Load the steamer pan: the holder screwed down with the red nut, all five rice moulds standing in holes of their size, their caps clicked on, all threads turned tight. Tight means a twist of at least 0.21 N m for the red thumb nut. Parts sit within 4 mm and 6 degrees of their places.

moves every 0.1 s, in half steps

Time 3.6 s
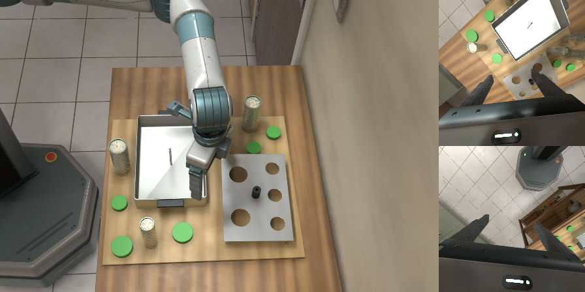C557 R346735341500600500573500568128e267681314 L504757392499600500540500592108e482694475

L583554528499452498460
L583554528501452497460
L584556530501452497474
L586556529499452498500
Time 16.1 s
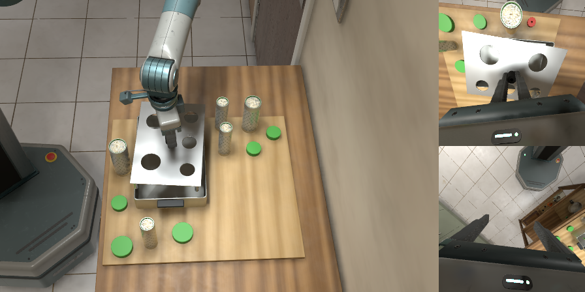C557 R346735341500600500573500568128e267681313 L480779431505600501473500596021e484703514

L496522500500484500500e501506490
L496524500500488500500e501510495
L497524502e501512490
L497526502e500514493
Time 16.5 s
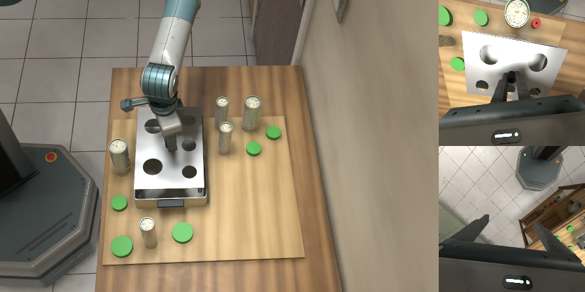C557 R346735341500600500573500568128e267681313 L480784431505600502465500594021e484705514

L498532501e501514490
L498538501
L498546501
L498548501
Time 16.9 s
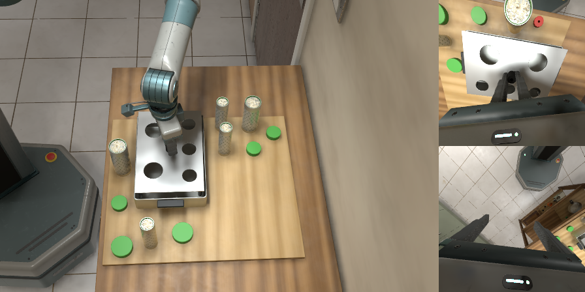C557 R346735341500600500573500568128e267681313 L480788430506600501465501594021e484707513

L499558503
L499568503
L499536503
hold
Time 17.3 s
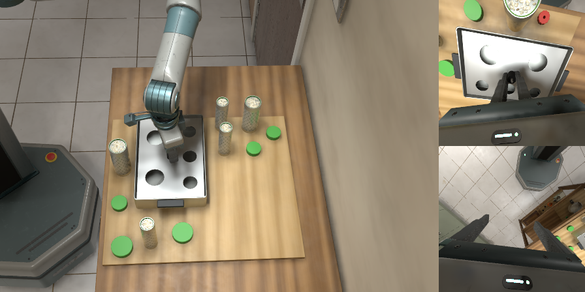C557 R347736341500600500573500568128e267682313 L480797430505600502465500594021e484711512

hold
hold
hold
hold
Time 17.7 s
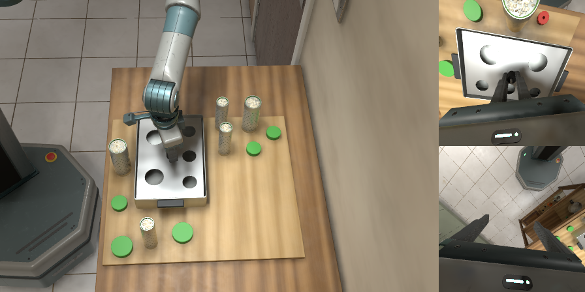C557 R346735341500600500573500568128e267681314 L480797430505600502465500594021e484711512

L498500501500500500515
hold
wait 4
L497492502498500501500
L497482502498500504500
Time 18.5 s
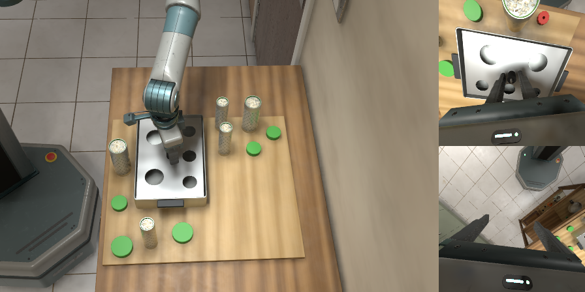C557 R346735341500600500573500568128e267681313 L480797431505600502465500594036e484711512

L496472500497500506500
L497470499497500506500
L497478499
hold
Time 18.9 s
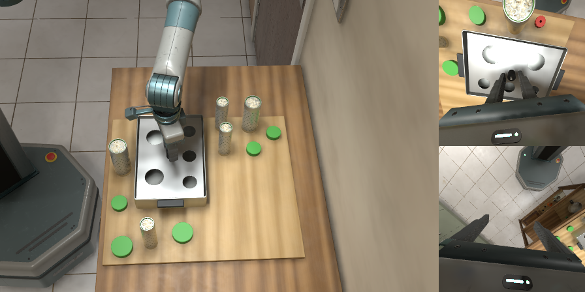C557 R346735341500600500573500568128e267681313 L480793430501600500465500594036e484709514

L498494501
hold
hold
hold
L497476502
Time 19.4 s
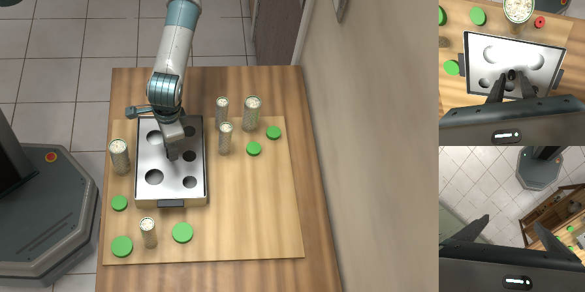C557 R346735341500600500573500568128e267681313 L480793430501600500465500594036e484709514

L497454502500496500500
L489434504498482501500
L477428508500464500500e501470509
L461436513500440500500e499472510
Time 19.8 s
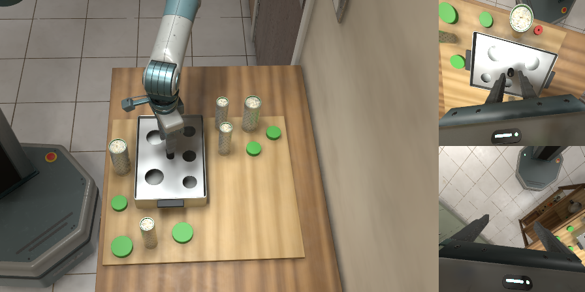C557 R346735341500600500573500568128e267681313 L477782431501600500453501588036e484706516

L447450516500420500500e499478505
L439464519498406501500e498484508
L438470520498400501500
L438474520498396501500
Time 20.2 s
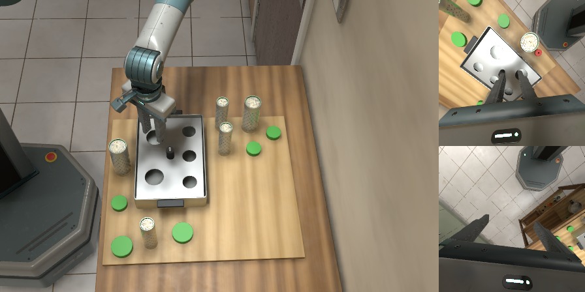C557 R346735341500600500573500568128e267681313 L468776434501600499415501552036e483702518

L438478520499396503505
L436484521499396503500
L436488521501396502506
L436492521500396500500e501494495
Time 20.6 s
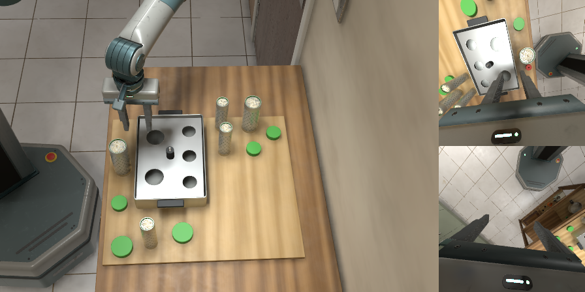C557 R346735341500600500573500568128e267681313 L457773438501600500400501494047e483702519

L435496519500396500500
L436498521498396501500
L438502520498398501500
L442508519498404501500
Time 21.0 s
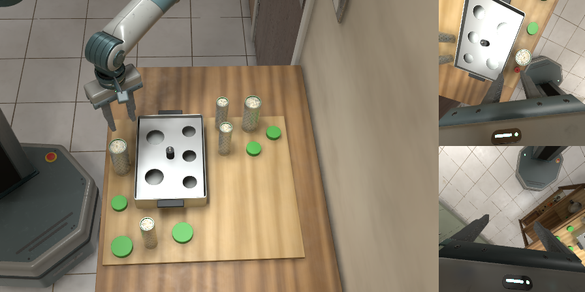C557 R346735341500600500573500568128e267682314 L447773441501600499421501438047e483702518

L447520516499412503500
Re501502497 L459548512501434502500e503522485
L473578509501458502500e503536485
L487602505500478500500e500552488
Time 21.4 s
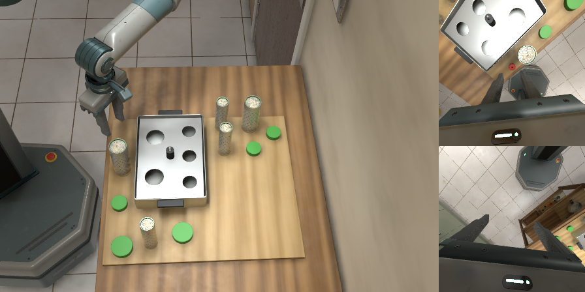C557 R346735341500600500573500568128e267682313 L441780443501600500447500415047e484705515

L495612503e498560489
L499598503e498550492
L499576503e498540497
L498542501
